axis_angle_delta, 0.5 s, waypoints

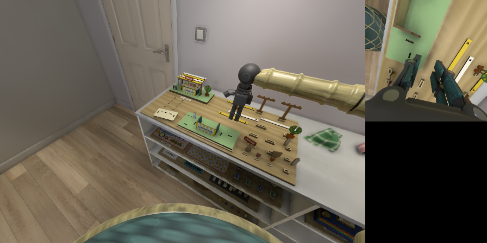R 729 -183 138, 1 0 -100, 95 -31 1, 34. Base. Head 9 44. Camera 131 11 631, 71 11 -69, 15 -99 0

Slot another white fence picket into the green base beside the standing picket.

position: -4.6 -18.4 -0.2; rotation: 0.01 0.02 1.00 5.8
base: 0.0 0.0 0.0
head: 0.1 0.0
